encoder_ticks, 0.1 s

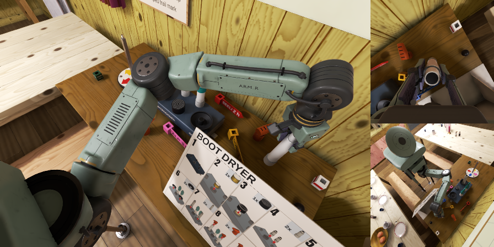R joints -24 106 77 91 -98 -91 -36, 755 -245 197, 22 -13 -97, -56 -83 -1, 32. Torso joints 601. Base. Camera 356 -188 647, 41 39 -82, 70 -71 2
1778,3258,2924,3081,937,1017,1641,32,601,0,0,2048

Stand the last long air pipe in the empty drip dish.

1683,3265,2872,3128,901,984,1674,22,602,0,0,2048
